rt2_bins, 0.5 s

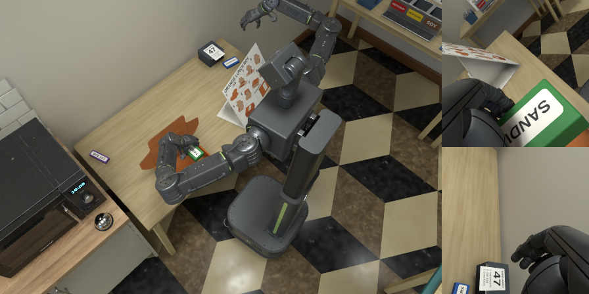R 508 -458 1156, 14 -14 -98, 71 71 0, 56, tips 13 5 105, 18 74 106, 3 74 105, -10 74 102, -23 76 91. L 385 202 961, -1 0 -100, 15 99 0, 52, tips 13 -5 104, 17 -70 105, 3 -70 105, -10 -70 102, -23 -75 92. Base. Camera -237 743 2437, 31 -38 -87, -80 -60 -2

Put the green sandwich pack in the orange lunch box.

0 128 128 128 128 128 128 75 128 128 128 128 128 128 128 128 128 128 128 128 128 128 128 139 126 98 128 128 127 136 128 128 128 128 128 128 128 128 128 128 128 128 128 128 128 128 128 128
